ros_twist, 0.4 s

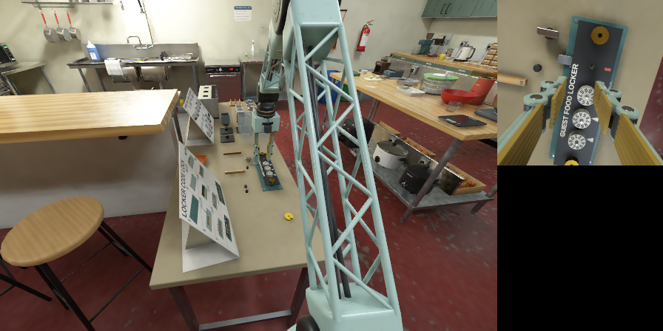R 797 -368 80, 2 0 -100, -33 -94 -1, 44. Base. Head -31 36. Camera 55 165 680, 69 -41 -59, -51 -86 0

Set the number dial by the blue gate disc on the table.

twist: {linear: {x: -0.041, y: -0.015, z: -0.008}, angular: {x: -0.01, y: 0.00, z: 0.05}}
gripper: {position: 0.044}
cmd_vel: {linear: {x: 0.000, y: 0.000}, angular: {z: 0.000}}
head: {pan: 0.00, tilt: 0.00}
